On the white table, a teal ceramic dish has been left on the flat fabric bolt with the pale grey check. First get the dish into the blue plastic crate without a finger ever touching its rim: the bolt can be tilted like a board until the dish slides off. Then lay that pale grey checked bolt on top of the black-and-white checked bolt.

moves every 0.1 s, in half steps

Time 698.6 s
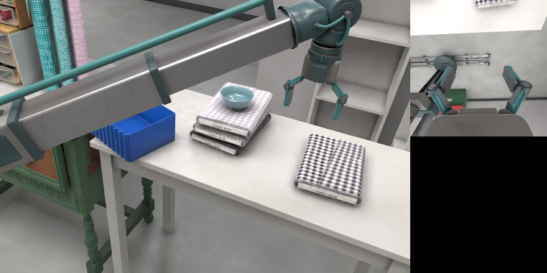C535 R567604433500600500590500457096e545556428

R500500500500500500460
R494506506504502502460
R486516514510508504460
R472530526520514508500
R462542536528520510460
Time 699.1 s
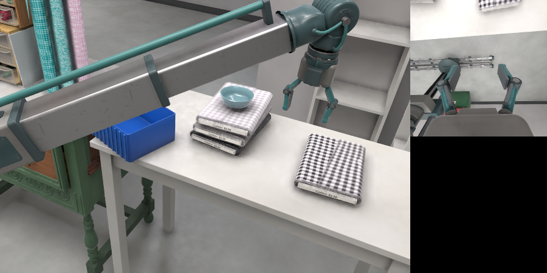C535 R565607436498600507588505453072e544558427

R454548544534524512460
R450552548536528514464
R448552550536528516500
R448554550538528516500
R448554550538528516500
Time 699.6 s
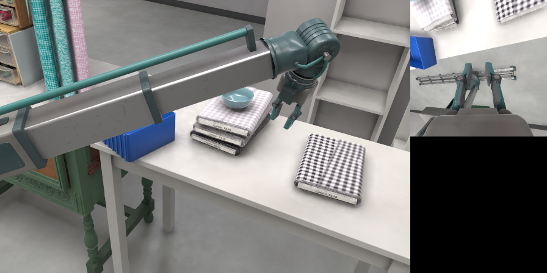C535 R555618446492594532576527441029e537570423

R450552550538528514500
R450552548538528514500
R450554548538526514500
R450552548538526514500
R450552548538528516500
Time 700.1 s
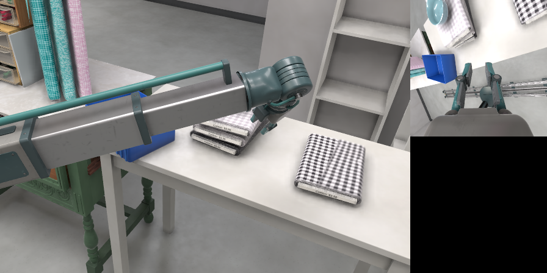C535 R544629456492581558561550438029e526586418

R450552548538528516500
R450554548536528516500
R450552548536528514500
R450552548536528514500
R450552548538528514500
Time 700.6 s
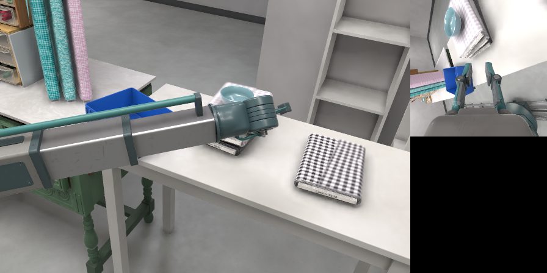C535 R534640467498563578542571444029e513605417

R450552548538528514500
R450552548538528514500
R450552548538528514500
R450552546536526514500
R452552546536526514500
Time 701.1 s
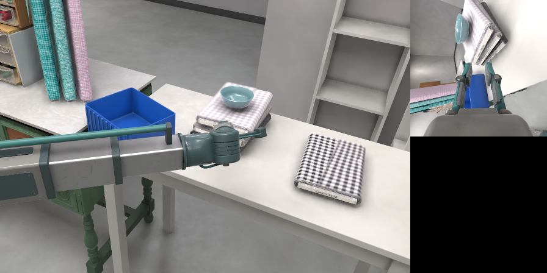C535 R524650477510540591525588459029e496626418

R454552546536528514500
R454550548538528514500
R460548550538528514500
R470544552538528514500
R484540558536528516500
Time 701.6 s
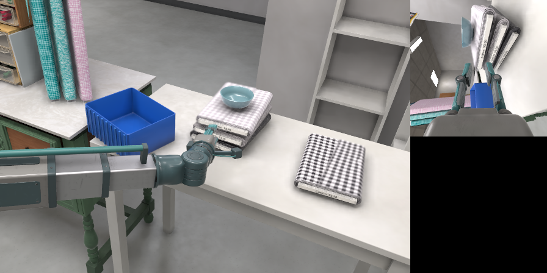C535 R516660487525516595510598481029e480645424

R496536562536526516500
R506528558532524514500
R512520548526520510500
R512512532516514506500
hold
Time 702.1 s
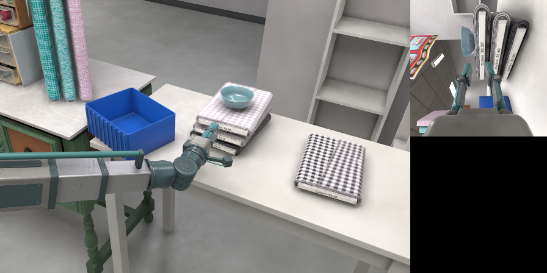C535 R518665497539501592500600499029e474658434

R502502508
R500500502
hold
R500500500
R502502502
R514506514
R526512526
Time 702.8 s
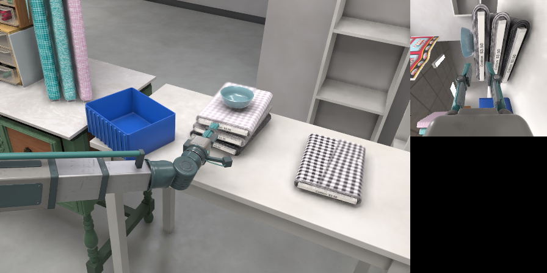C535 R518665498539500592500600500029e474659436

R532514536
R532512542
R526506540
R518502536
R510500524
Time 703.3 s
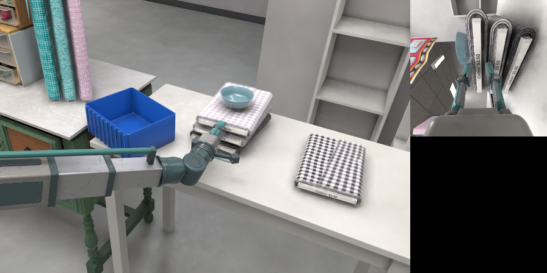C535 R524667506539500592500600500029e480661443

R504500512
hold
hold
R500500500500500500472
hold
hold
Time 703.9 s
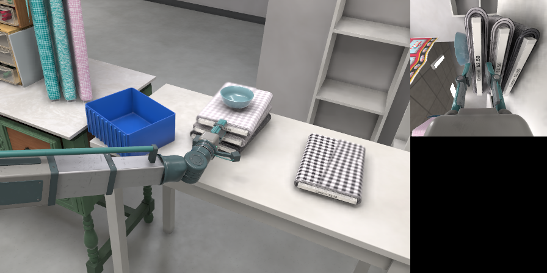C535 R525667507539500592500600499026e481661444

hold
hold
hold
R498498498
R492492482
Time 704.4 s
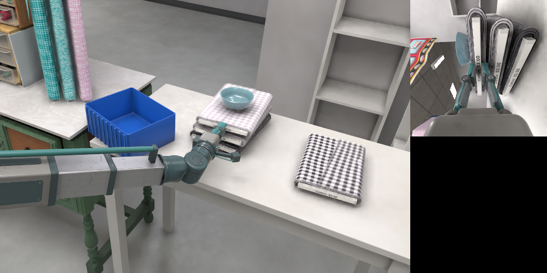C535 R525668507539500592500600500011e481662444

R484490462
R476488438
R470492428502500500500
R472502432
R476506442
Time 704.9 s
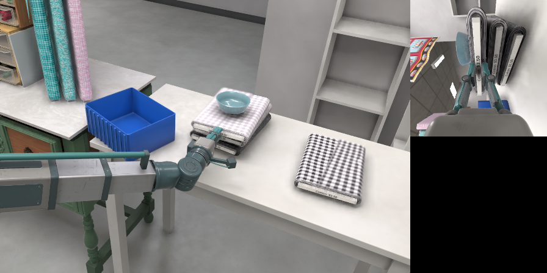C535 R520667497539501592500600499011e476660434

R484506464
R492504480
hold
hold
R498500498500500500500
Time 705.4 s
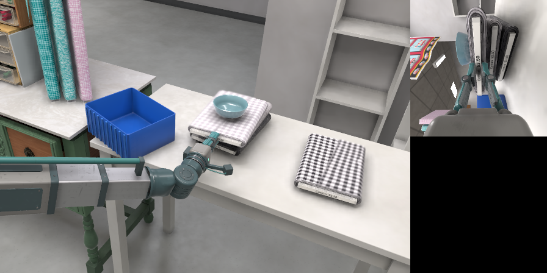C535 R518668492539500592500600500011e474661430

hold
hold
R500498500500500500540
R500500498500500500540
R500500500500500500540
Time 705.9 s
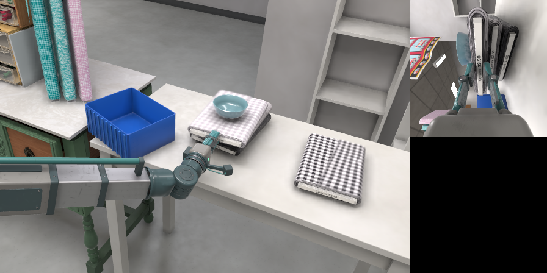C535 R518668492539499592500600501026e474662430

R500502500498500500534
hold
hold
hold
R504500508
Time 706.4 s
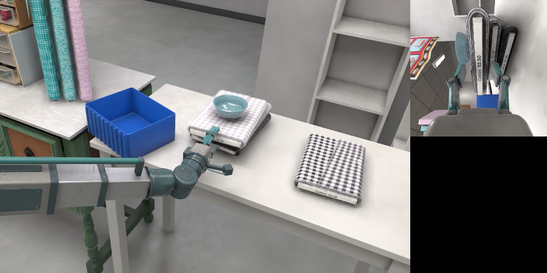C535 R518668492539500592500600500054e474661430

R508500522
R516500538
R520500550
R522500550
R518500544
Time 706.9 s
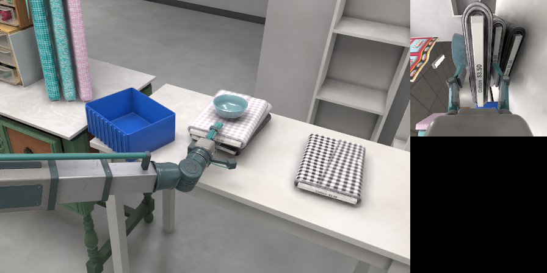C535 R522668500539500592500600500054e477662436

R514500532
R508500518
hold
hold
hold
R500500500500500500460
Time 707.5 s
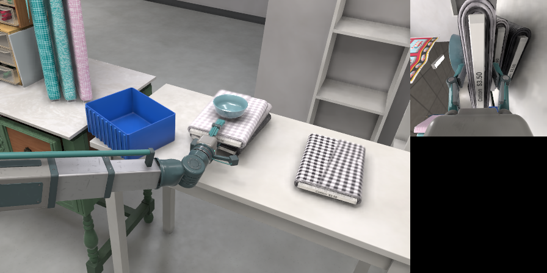C535 R523668503539500592500600500054e479662440

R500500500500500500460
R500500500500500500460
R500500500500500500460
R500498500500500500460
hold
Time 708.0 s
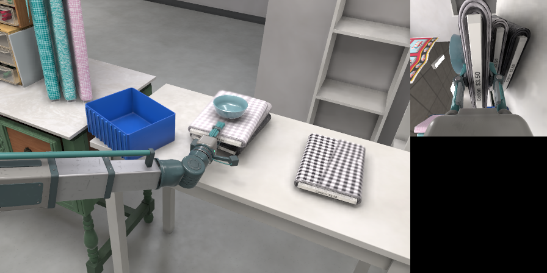C535 R523668503539500592500600500035e479662440

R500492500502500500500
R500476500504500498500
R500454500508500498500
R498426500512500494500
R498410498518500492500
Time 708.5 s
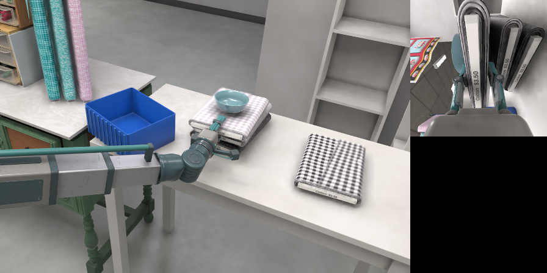C535 R523660503539498592501600502040e479657440

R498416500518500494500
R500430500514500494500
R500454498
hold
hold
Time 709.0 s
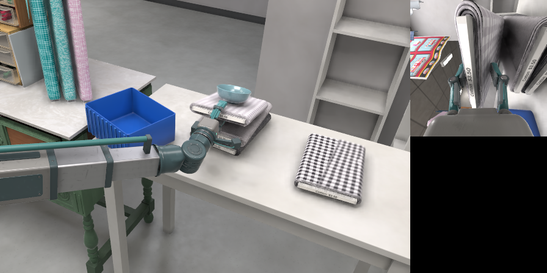C535 R523650503539491592504600508049e479651440

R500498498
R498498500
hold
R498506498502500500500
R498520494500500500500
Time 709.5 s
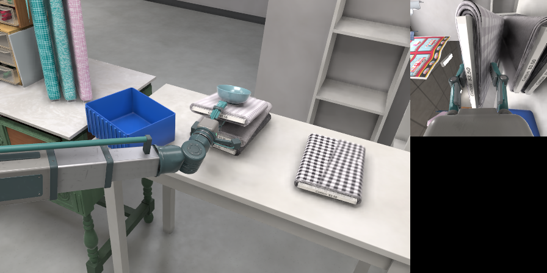C535 R523651503539491592504600508047e479651440

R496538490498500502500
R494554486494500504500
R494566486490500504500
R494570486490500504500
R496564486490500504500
